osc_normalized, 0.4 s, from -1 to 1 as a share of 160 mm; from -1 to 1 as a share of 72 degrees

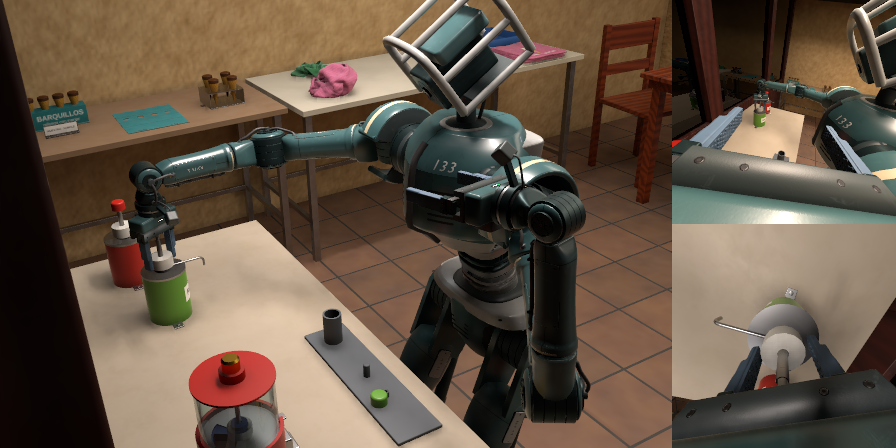R 567 -450 956, 0 0 -100, 86 51 0, 63. L 243 216 1300, 24 -97 -7, -97 -23 -8, 110. Base. Camera 847 1059 1751, -40 -80 -44, -88 47 -5

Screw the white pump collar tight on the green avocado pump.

[0.002, 0.001, -0.001, 0.001, -0.001, 0.024, 0.13, 0.000, 0.000, 0.000, 0.000, 0.000, 0.000, -1.00, 0.000, 0.000, 0.000]
